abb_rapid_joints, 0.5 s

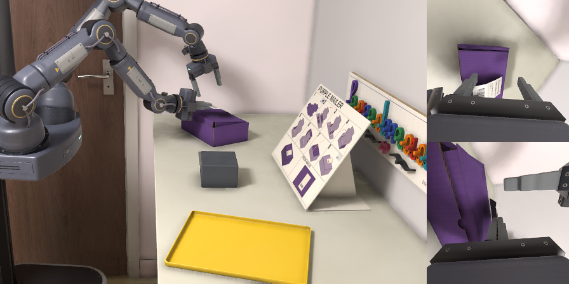R joints -52 77 -24 80 10 -41 93, 616 243 978, 81 55 -18, 14 10 98, 0. L joints 6 36 3 76 -39 54 -43, 614 333 1024, 28 19 -94, 78 53 34, 90. Torso joints 551. Base. Camera 660 -1598 1518, -1 94 -35, 100 2 4
T_ROB_R: MoveAbsJ [-51.9,77.3,-24.0,80.2,9.5,-41.0,93.0], vmax, fine, tool0;
T_ROB_R: g_MoveTo 0.4;
T_ROB_L: MoveAbsJ [5.8,36.4,2.6,75.6,-38.9,53.7,-43.2], vmax, fine, tool0;
T_ROB_L: g_MoveTo 90.3;
Set_torso [551.2];
Set_base [0.0,0.0,0.0];

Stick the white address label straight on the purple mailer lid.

T_ROB_R: MoveAbsJ [-51.2,79.0,-23.6,79.2,9.5,-41.9,92.9], vmax, fine, tool0;
T_ROB_R: g_MoveTo 4.2;
T_ROB_L: MoveAbsJ [4.6,41.4,2.7,69.5,-38.8,55.3,-43.0], vmax, fine, tool0;
T_ROB_L: g_MoveTo 50.3;
Set_base [0.2,-0.2,0.0];
